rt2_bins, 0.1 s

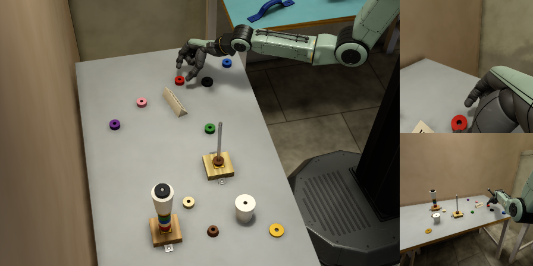R 619 -336 855, 56 11 -82, 19 -98 0, 30, tips 19 22 149, 20 90 150, 8 52 90, -14 48 80. Camera 1012 1035 2228, -20 -61 -77, -95 30 1

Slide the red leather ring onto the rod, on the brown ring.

0 128 127 127 129 128 129 189 128 128 128 128 128 128 128 128 128 128 128 128
